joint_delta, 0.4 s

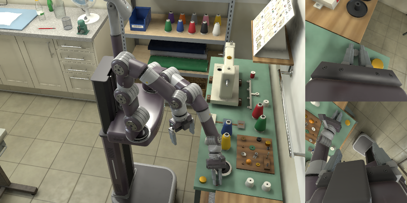R joints 14 -15 4 132 0 50 30, 298 -249 331, 13 -3 -99, -70 -71 -7, 94. L joints -38 71 11 65 -77 -27 -133, 487 -266 24, 18 -70 -69, -97 -25 0, 19. Torso joints 728. Base. Camera 399 -1201 1418, -18 72 -67, 98 20 -4

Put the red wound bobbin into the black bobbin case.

L500472500523490501511481 B500500500
